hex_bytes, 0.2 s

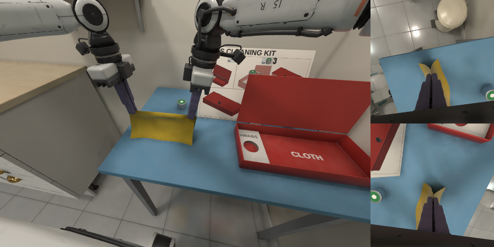R 21 267 333, -14 99 2, -7 1 -100, 2. L -192 268 363, 7 100 -1, 21 -1 98, 2. Base. Camera 381, 0 68 73, 100 0 0

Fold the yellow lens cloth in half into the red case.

84482F6077CF7DB807FD97597EF61581B8237FBFD5800800800
